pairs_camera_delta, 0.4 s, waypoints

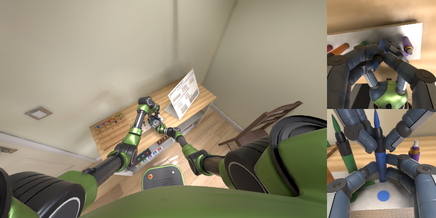R -89 92 980, -59 -62 52, 81 -50 32, 8, tips 0 -12 145, 12 12 146, -12 13 145. L -87 64 947, -13 57 81, 92 -24 32, 5, tips 0 10 144, 12 -12 146, -12 -11 146. Base. Camera 939, 0 -54 -84

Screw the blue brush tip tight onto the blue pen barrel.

R: position x=+0 y=+0 z=+0 grip=-8 thumb thumb_x=+0 thumb_y=+23 thumb_z=-13 index index_x=+0 index_y=-18 index_z=-8 middle middle_x=+0 middle_y=-17 middle_z=-7 | L: position x=-1 y=+2 z=-1 rotation rx=-0.8 ry=+26.7 rz=+41.8 grip=-5 thumb thumb_x=+0 thumb_y=-11 thumb_z=-5 index index_x=+0 index_y=+9 index_z=-3 middle middle_x=+0 middle_y=+7 middle_z=-3 | base forward=+0 left=+0 turn_left=+0.0
